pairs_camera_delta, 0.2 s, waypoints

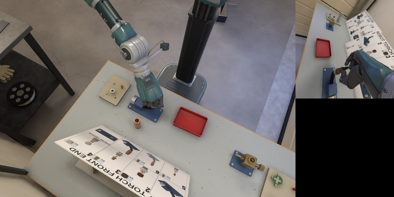R 22 4 780, 0 41 91, 47 80 -36, 8, tips 18 31 106, 18 64 108, 6 44 74, -10 40 66, -22 40 59. Camera 863, -1 -42 -91

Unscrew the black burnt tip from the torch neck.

position x=-1 y=+0 z=+0 rotation rx=+0.1 ry=+6.3 rz=+13.6 grip=+1 thumb thumb_x=+0 thumb_y=+0 thumb_z=+0 index index_x=-1 index_y=+0 index_z=+0 middle middle_x=+0 middle_y=+0 middle_z=+0 ring ring_x=+0 ring_y=+0 ring_z=+0 little little_x=+0 little_y=+0 little_z=+0
